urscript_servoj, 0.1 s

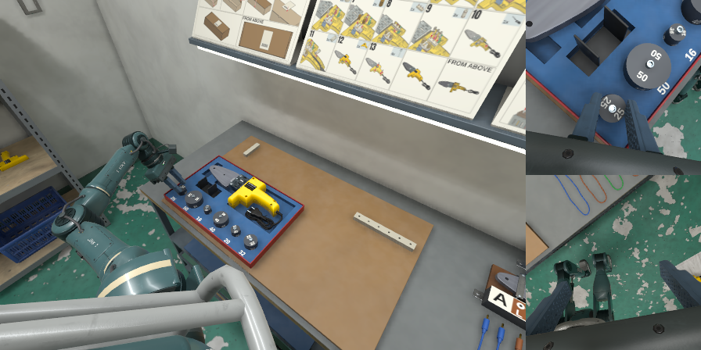R joints -16 135 41 96 -44 100 -148, 382 -292 1159, 0 0 -100, 0 -100 0, 110. L joints 110 123 -98 73 -75 93 -85, 165 681 871, 37 -29 -88, -62 -79 0, 30. Torso joints 310. Base. Camera 152 -43 1561, 30 64 -71, 89 -46 -4
servoj([-0.2725, 2.3625, 0.7087, 1.6670, -0.7740, 1.7405, -2.5753]) # right
rq_move(0) # right
servoj([1.9112, 2.1406, -1.7082, 1.2727, -1.3007, 1.6294, -1.4913]) # left
rq_move(186) # left
set_torso([0.310])
set_base([0.000, 0.000, 0.0000])

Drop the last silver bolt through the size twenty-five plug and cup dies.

servoj([1.9037, 2.1387, -1.6926, 1.2743, -1.2992, 1.6384, -1.4860]) # left
set_base([0.000, 0.000, 0.0001])
